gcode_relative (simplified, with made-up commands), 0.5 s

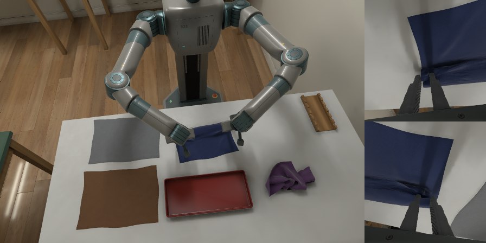R 606 -145 893, -42 0 -91, 9 -100 -4, 22. L 583 114 892, -42 0 -91, 9 -100 -4, 20. Base. Camera 1136 -133 1934, -51 1 -86, 11 99 -6

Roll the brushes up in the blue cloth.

T1 G91 G1 X20.5 Y2.0 Z20.6 A0.1 B-3.6 C0.0 S22.5
T2 G91 G1 X20.5 Y0.9 Z21.2 A0.0 B-3.9 C0.0 S24.1
